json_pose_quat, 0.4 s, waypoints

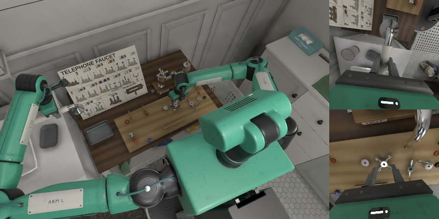R 514 -97 72, 0 1 -100, 18 -98 -1, 44. L 506 499 343, 0 0 -100, -99 -13 0, 23. Base. Camera -6 270 1141, 41 -23 -88, -38 -92 7
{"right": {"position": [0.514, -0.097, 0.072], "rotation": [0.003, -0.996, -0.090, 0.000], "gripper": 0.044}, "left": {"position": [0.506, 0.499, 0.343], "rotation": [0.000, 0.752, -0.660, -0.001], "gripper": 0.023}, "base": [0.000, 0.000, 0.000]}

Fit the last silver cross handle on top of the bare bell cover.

{"right": {"position": [0.514, -0.096, 0.027], "rotation": [0.001, -0.995, -0.098, 0.003]}, "left": {"position": [0.506, 0.498, 0.344], "gripper": 0.000}}
